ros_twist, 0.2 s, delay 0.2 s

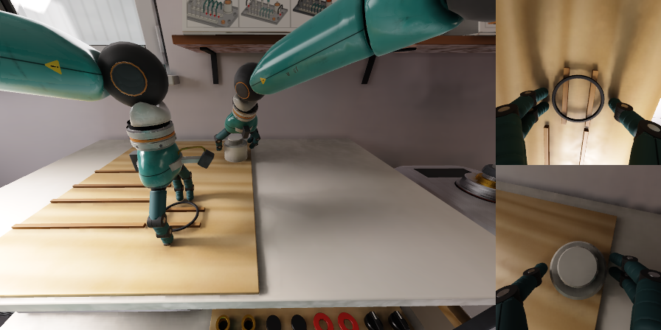R 702 40 55, 55 20 -81, 35 -94 0, 92, tips 0 -55 146, 12 54 147, -12 54 147. L 433 139 25, 2 0 -100, -100 -5 -2, 89, tips 0 54 145, 12 -52 147, -12 -52 147. Base. Head 0 30. Camera 198 0 268, 87 0 -50, 0 -100 0

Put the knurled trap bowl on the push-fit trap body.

right_twist: {linear: {x: 0.000, y: 0.000, z: 0.000}, angular: {x: 0.00, y: 0.00, z: 0.00}}
right_gripper: {position: 0.092}
right_thumb: {thumb_x: 0.000, thumb_y: 0.000, thumb_z: 0.000}
right_index: {index_x: 0.000, index_y: 0.000, index_z: 0.000}
right_middle: {middle_x: 0.000, middle_y: 0.000, middle_z: 0.000}
left_twist: {linear: {x: 0.000, y: 0.000, z: 0.000}, angular: {x: 0.00, y: 0.00, z: 0.00}}
left_gripper: {position: 0.065}
left_thumb: {thumb_x: 0.000, thumb_y: -0.035, thumb_z: 0.000}
left_index: {index_x: 0.000, index_y: 0.040, index_z: 0.000}
left_middle: {middle_x: 0.000, middle_y: 0.040, middle_z: 0.000}
cmd_vel: {linear: {x: 0.000, y: 0.000}, angular: {z: 0.00}}
head: {pan: 0.00, tilt: 0.00}
